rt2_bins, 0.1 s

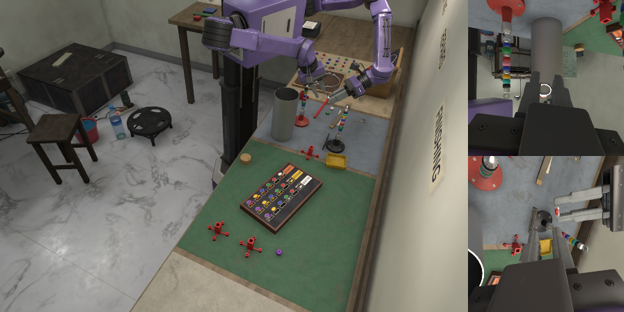R 424 -36 232, 28 39 -88, 53 70 48, 20. L 448 24 186, -48 -67 -57, 73 -66 17, 20. Base. Camera 1039 -968 930, -56 44 -70, 63 78 -1

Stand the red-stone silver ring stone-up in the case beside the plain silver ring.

0 129 131 124 128 128 128 200 127 127 129 130 133 130 255 128 128 128
